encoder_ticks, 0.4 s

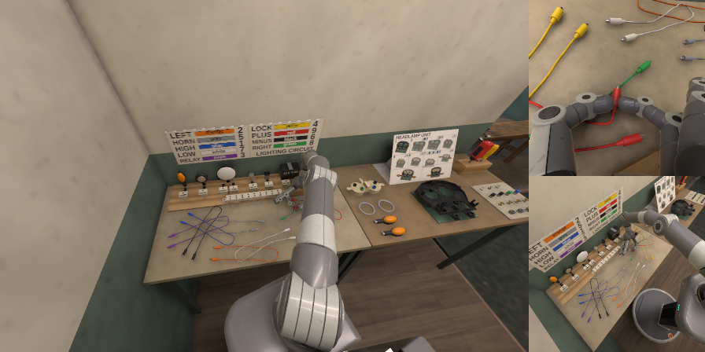R joints 41 87 12 38 -49 129 -139, 516 -290 18, -49 54 -68, 58 79 21, 4, tips 0 -16 158, 30 110 169, 0 11 161, -30 111 168. Torso joints 868. Base. Camera 15 123 890, 64 -29 -71, -41 -91 0
2512,3033,2188,2475,1489,3514,467,4,0,-16,158,30,110,169,0,11,161,-30,111,168,868,0,0,2048

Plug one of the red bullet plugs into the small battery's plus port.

2517,2983,2189,2523,1491,3520,467,0,0,-8,154,30,105,172,0,-1,153,-30,98,176,869,0,0,2048
